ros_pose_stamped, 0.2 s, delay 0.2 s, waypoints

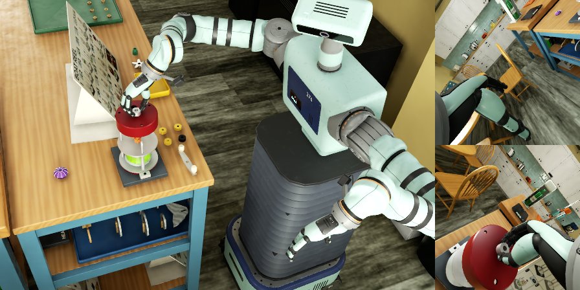R 583 -122 230, 1 -1 -100, 100 9 1, 15, tips 10 26 104, 20 54 105, 5 54 106. L 356 449 248, 0 0 -100, -100 0 0, 81, tips 13 10 103, 18 -89 104, 3 -90 105. Base. Camera 841 877 1188, -32 -61 -73, -92 39 8
right_pose: {position: {x: 0.5829, y: -0.1218, z: 0.2301}, orientation: {x: 0.675, y: 0.737, z: 0.000, w: 0.008}}
right_gripper: {position: 0.0153}
right_thumb: {thumb_x: 0.0104, thumb_y: 0.0260, thumb_z: 0.1038}
right_index: {index_x: 0.0199, index_y: 0.0538, index_z: 0.1052}
right_middle: {middle_x: 0.0045, middle_y: 0.0539, middle_z: 0.1056}
left_pose: {position: {x: 0.3558, y: 0.4486, z: 0.2483}, orientation: {x: 0.707, y: -0.707, z: 0.000, w: 0.001}}
left_gripper: {position: 0.0806}
left_thumb: {thumb_x: 0.0127, thumb_y: 0.0103, thumb_z: 0.1033}
left_index: {index_x: 0.0178, index_y: -0.0890, index_z: 0.1043}
left_middle: {middle_x: 0.0034, middle_y: -0.0895, middle_z: 0.1053}
base: {forward: 0.0000, left: 0.0000, turn_left: 0.000}

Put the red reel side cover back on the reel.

right_pose: {position: {x: 0.5837, y: -0.1200, z: 0.1841}, orientation: {x: 0.675, y: 0.738, z: 0.000, w: 0.011}}
right_gripper: {position: 0.0011}
right_thumb: {thumb_x: 0.0134, thumb_y: 0.0450, thumb_z: 0.0968}
right_index: {index_x: 0.0184, index_y: 0.0435, index_z: 0.1019}
right_middle: {middle_x: 0.0048, middle_y: 0.0441, middle_z: 0.1012}
left_pose: {position: {x: 0.3561, y: 0.4485, z: 0.2484}, orientation: {x: 0.708, y: -0.707, z: 0.000, w: 0.001}}
base: {forward: 0.0000, left: 0.0003, turn_left: 0.000}
